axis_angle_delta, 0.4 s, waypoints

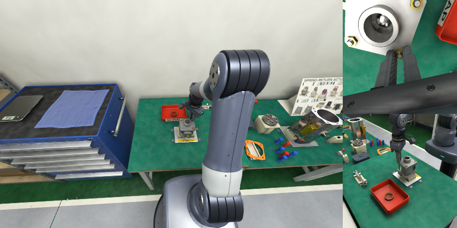R 492 -5 140, 1 0 -100, 84 54 0, 13. Base. Head -3 50. Camera 18 149 753, 64 -3 -77, -5 -100 0

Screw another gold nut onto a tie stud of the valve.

position: 0.0 0.0 0.0; rotation: 0.00 0.00 -1.00 51.5; gripper: 1.0
base: 0.0 0.0 0.0
head: 0.1 -0.1
